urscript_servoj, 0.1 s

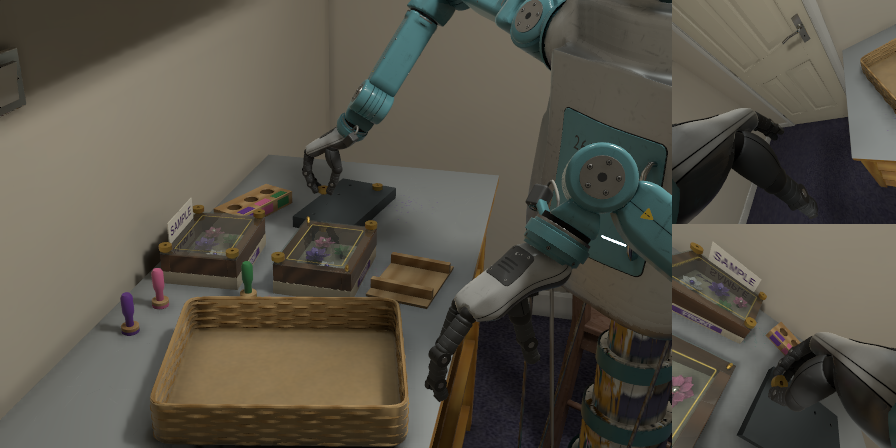R joints 35 104 -84 104 23 -33 114, 264 -645 895, -1 0 -100, 56 -83 0, 16, tips 15 32 124, 24 61 125, 6 64 125. L joints 44 43 -32 123 37 -98 45, 478 233 1056, 0 0 -100, -100 0 0, 96, tips 15 12 123, 21 -106 124, 4 -106 125. Torso joints 376. Base. Camera 917 809 1547, -39 -82 -42, -90 43 -1
servoj([0.6050, 1.8091, -1.4642, 1.8185, 0.4025, -0.5800, 1.9971]) # right
rq_move(213) # right
set_thumb([0.015, 0.032, 0.124]) # right
set_index([0.024, 0.061, 0.125]) # right
set_middle([0.006, 0.064, 0.125]) # right
servoj([0.7743, 0.7429, -0.5651, 2.1507, 0.6479, -1.7076, 0.7857]) # left
rq_move(0) # left
set_thumb([0.015, 0.012, 0.123]) # left
set_index([0.021, -0.106, 0.124]) # left
set_middle([0.004, -0.106, 0.125]) # left
set_torso([0.376])
set_base([0.000, 0.000, 0.0000])

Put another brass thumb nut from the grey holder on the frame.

servoj([0.5959, 1.7835, -1.4059, 1.8335, 0.3942, -0.5482, 1.8727]) # right
rq_move(252) # right
set_thumb([0.016, 0.051, 0.118]) # right
set_index([0.022, 0.052, 0.122]) # right
set_middle([0.005, 0.055, 0.121]) # right
set_base([0.000, 0.000, -0.0005])
